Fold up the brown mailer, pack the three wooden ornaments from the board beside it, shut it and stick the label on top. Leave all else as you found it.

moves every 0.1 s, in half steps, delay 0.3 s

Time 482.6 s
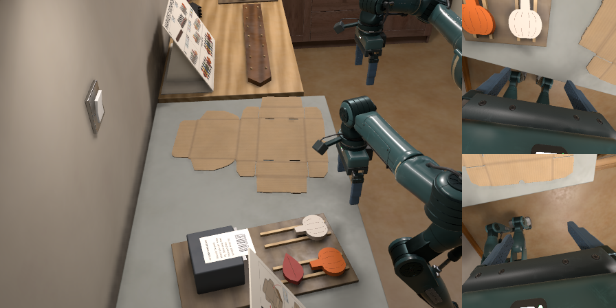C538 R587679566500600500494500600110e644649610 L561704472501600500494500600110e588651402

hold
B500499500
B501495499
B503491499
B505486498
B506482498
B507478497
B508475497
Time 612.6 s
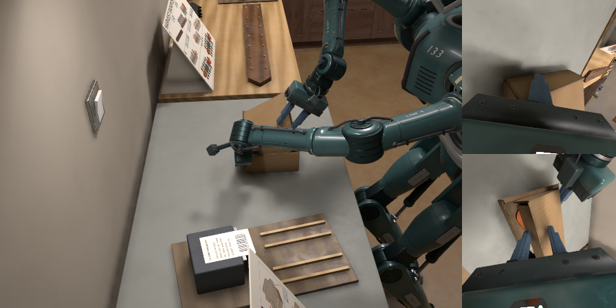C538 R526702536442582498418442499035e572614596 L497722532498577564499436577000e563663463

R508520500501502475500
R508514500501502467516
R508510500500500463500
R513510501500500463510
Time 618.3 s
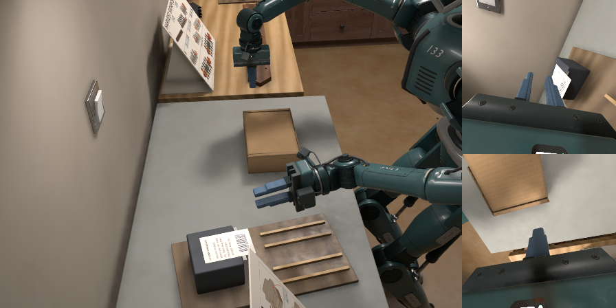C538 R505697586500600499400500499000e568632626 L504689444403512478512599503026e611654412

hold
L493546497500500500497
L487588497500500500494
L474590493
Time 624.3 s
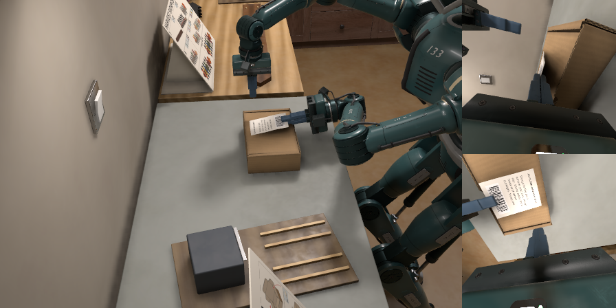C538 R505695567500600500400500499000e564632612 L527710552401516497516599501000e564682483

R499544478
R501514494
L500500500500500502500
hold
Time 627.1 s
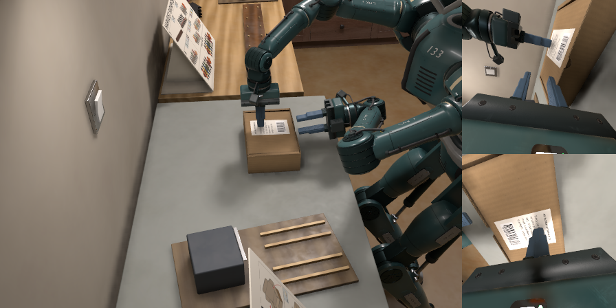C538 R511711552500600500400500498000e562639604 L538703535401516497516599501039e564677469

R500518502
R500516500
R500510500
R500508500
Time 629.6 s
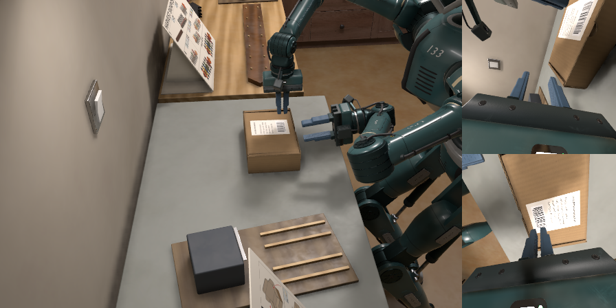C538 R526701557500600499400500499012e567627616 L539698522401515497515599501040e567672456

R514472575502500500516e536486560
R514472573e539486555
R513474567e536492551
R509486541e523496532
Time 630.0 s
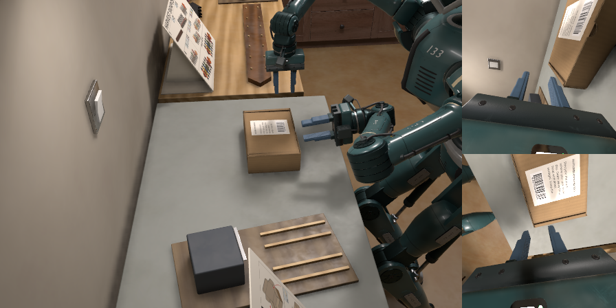C538 R530694573500600499400500499042e574624630 L539698522401516497516599501040e567672456

R503496514500500500500
hold
hold
L500500471
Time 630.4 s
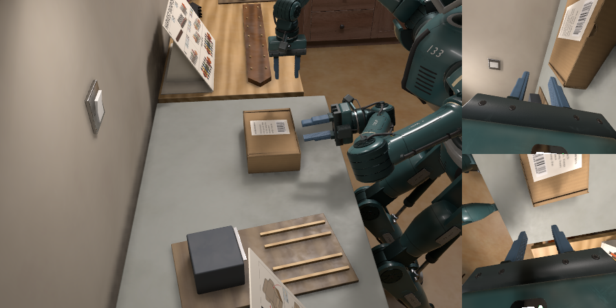C538 R532690585500600500400500499050e581622640 L539698523401515497515599501040e567672456

L502500442
L503500430
L502500436e536476433
L500500463498500500500
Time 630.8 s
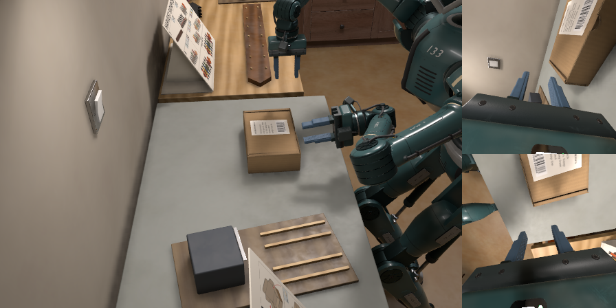C538 R532690585500600499400500499050e581621641 L539699518401516497516599501040e568671454

L500500490
L500500500
hold
hold
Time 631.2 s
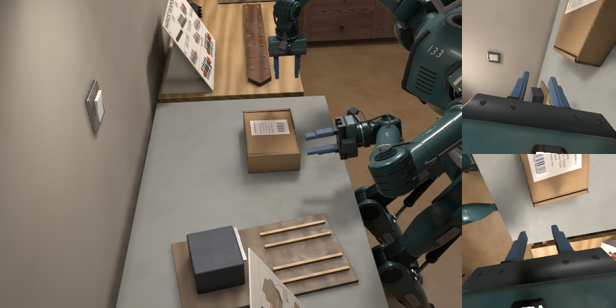C538 R532690585500600500400500499050e581621640 L540699508401516497516599500040e575667440

hold
hold
hold
hold
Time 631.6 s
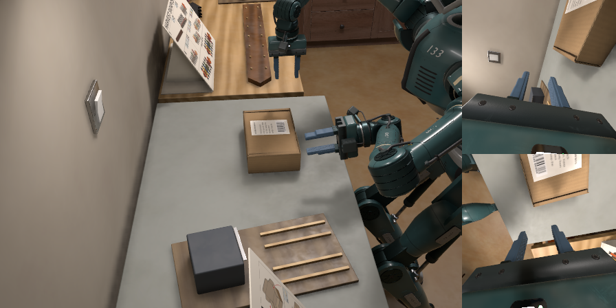C538 R532690585500600500400500499050e581621640 L540699508401515497515599500040e574667440

hold
hold
hold
hold
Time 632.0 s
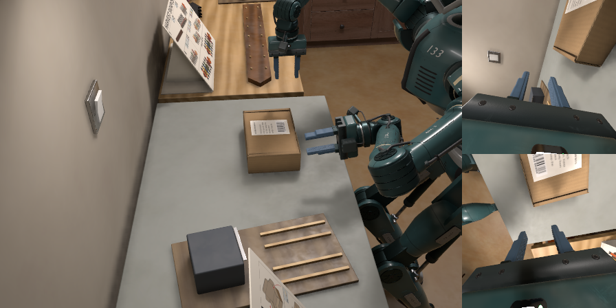C538 R532690585500600500400500499050e581621640 L540699508401515497515599500040e574667440

done
